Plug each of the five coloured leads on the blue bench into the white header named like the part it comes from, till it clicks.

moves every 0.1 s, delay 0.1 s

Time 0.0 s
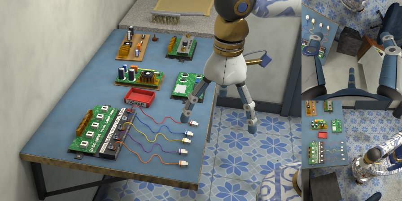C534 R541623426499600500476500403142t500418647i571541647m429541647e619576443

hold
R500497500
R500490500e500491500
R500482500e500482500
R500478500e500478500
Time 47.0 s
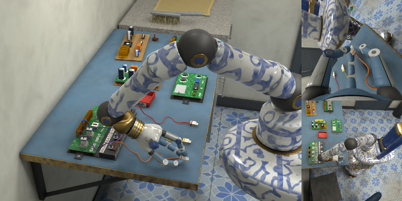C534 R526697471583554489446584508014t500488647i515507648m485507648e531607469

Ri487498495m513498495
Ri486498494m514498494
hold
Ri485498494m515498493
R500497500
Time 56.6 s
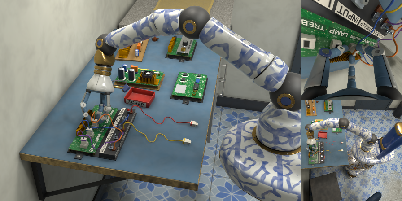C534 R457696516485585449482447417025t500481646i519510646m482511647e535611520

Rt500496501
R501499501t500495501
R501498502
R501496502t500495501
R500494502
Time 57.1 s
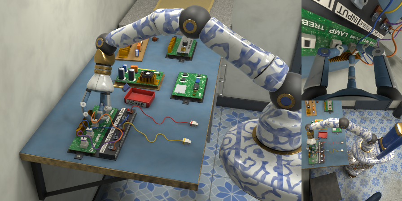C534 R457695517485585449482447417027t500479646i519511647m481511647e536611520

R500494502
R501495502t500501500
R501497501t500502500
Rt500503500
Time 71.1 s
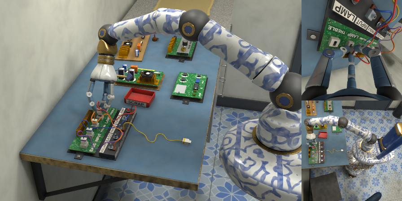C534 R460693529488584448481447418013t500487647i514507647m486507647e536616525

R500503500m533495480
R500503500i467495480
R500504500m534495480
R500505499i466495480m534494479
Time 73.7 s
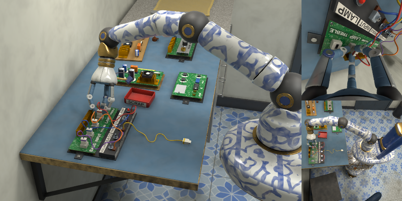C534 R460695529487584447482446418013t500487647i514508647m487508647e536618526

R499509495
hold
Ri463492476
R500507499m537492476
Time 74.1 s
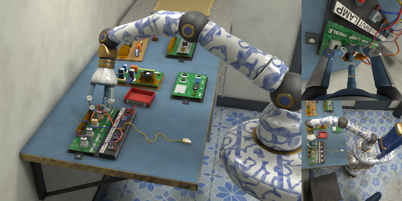C534 R460696528487584448481446418013t500487647i514507647m487508647e536618526

R500507500
hold
hold
R500505500t500504500i485497493m516497493
R500503500t500505500i495499498m506499498
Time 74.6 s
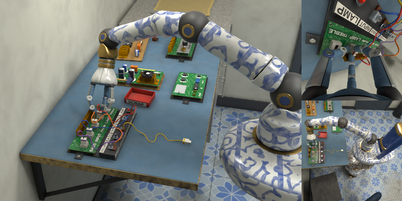C534 R460696528487584448482446418013t500487647i514507647m487508647e536618526

R500502500t500505500i498499499m503499499
R500500500t500495500i498500499m501500499
R500499500t500487500i502503499m497502499
Rt500487500i504504499m495504499
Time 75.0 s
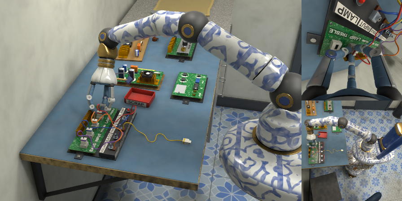C534 R460696529488584448481446418015t500489647i516508647m485508647e536618526

Ri504504499m495504499
Rm497502499
Rt500497500i501500500m499500500
R500500501
R501499501t500496501
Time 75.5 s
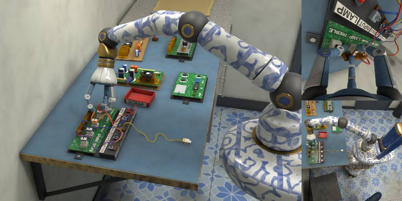C534 R460695528488584448481446418028t500480646i520512646m480511646e536617526

R501498502
R501496502t500496501
R500494502
R500494502t500498501
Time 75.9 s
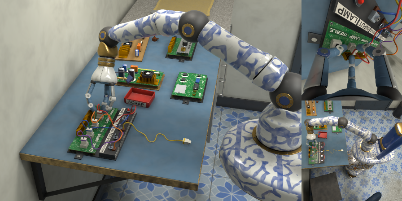C534 R460694529488585448481447418029t500478646i519511646m481511646e536617526

R501494502t500501500
Rt500502500
hold
hold
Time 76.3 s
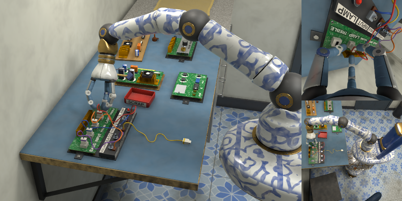C534 R460692530488585448481447418029t500477647i519511646m481511646e537616526

R500493503500501499500
R501485505501502498500
R504476505503504496500
R507470503505506492500
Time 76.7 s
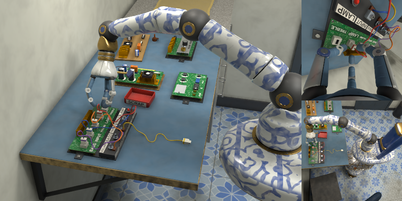C534 R460690531488585448480447418029t500478647i519511646m481511646e537616526

R509470499506509489500
R510476495507510488500
R513483493508510487500
R516489491508510487500
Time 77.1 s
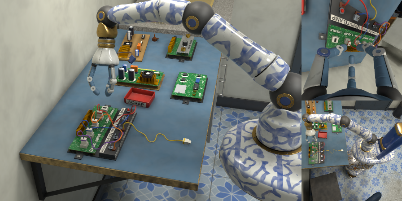C534 R464677531495590457462459417029t500478647i519511646m481511646e538607520

R517494489508511487500e501483478
R519496488508511487500e501485477
R520499487507510487500
R522500487507510487500
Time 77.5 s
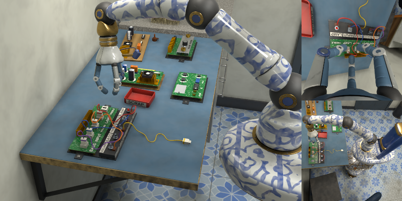C534 R471674527505594467444476421029t500478647i519511646m481511646e539600511

R522501487508510487500
R521501487508510487500
R521501487508511487500
R521501487508511487500
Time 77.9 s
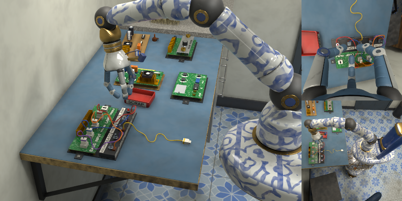C534 R482674521521595477428499431029t500478647i519511646m481511646e541595503

R521501487508510487500
R521502487507510487500
R522502488507511486500
R521503489508511487500
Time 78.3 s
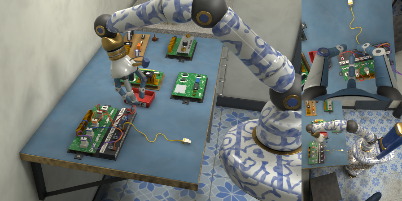C534 R491675516534593483420519443029t500478647i519511646m481511646e541593496

R520505488508510487500
R519506489507510487500
R518508490507511487500
R517510490508511487500
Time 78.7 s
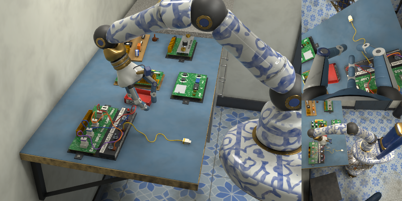C534 R501677511551585487418543463029t500478647i519511646m481511646e539593491

R516512491508510487500
R516515492507510487500
R515517492507511488500
R514518493508511488500
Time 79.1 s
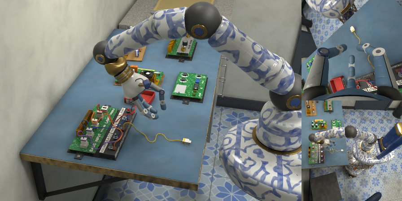C534 R509682507564575487424562482029t500478647i519511646m481511646e536598488

R513519494508510487500e486521493
R513521494507511487500e485523494
R512519494506510489500
R511517495506508490500
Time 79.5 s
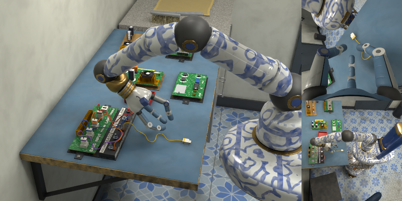C534 R515691503575563483436577502029t500478647i519511646m481511646e530607486

R508513497505506492500
R505508498503504495500
R502504499
R501501500500501500500
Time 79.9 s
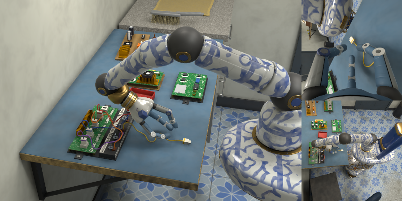C534 R519696502581555479446583514029t500478647i519511646m481511646e526613485

hold
R500499500
hold
hold
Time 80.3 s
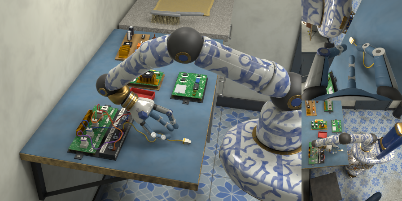C534 R519697502581555479447583514029t500478647i519511646m481511646e526613485

R505501498
R511502496500501500500
R517504494
R521505493500501499500
